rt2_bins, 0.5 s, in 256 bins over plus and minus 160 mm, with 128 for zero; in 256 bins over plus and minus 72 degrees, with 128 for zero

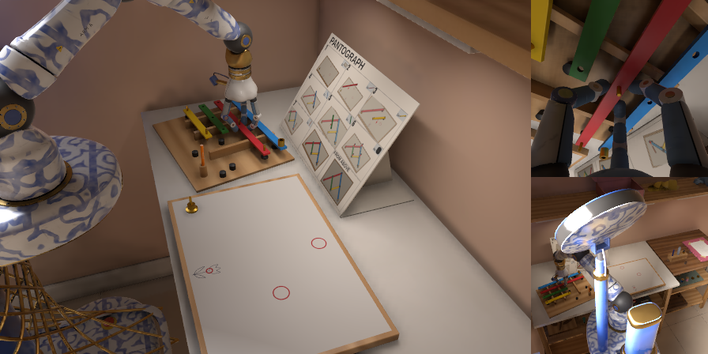R 567 235 43, 0 -1 -100, 98 18 0, 28, tips 0 -24 147, 19 11 147, -17 11 147. Base. Camera 304 -838 705, 23 76 -61, 95 -30 -2

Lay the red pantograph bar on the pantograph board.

0 128 128 128 128 128 128 230 128 134 126 122 125 126 134 125 126 128 128 128
